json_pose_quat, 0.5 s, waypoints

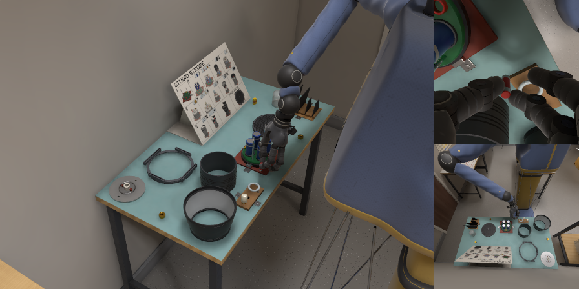R 494 -229 861, 18 21 -96, -79 61 -2, 14, tips 0 -14 178, 15 33 178, -15 13 179. Base. Camera -36 996 2070, 40 -65 -65, -85 -52 0
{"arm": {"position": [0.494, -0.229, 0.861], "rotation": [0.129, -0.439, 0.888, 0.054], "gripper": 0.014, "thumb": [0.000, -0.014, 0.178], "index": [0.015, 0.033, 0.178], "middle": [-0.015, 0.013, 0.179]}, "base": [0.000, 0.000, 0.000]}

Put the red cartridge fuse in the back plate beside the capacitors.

{"arm": {"position": [0.491, -0.288, 0.861], "rotation": [0.168, -0.317, 0.933, 0.045], "gripper": 0.000, "thumb": [0.000, -0.011, 0.177], "index": [0.015, 0.024, 0.178], "middle": [-0.015, 0.009, 0.178]}, "base": [0.000, 0.001, 0.000]}
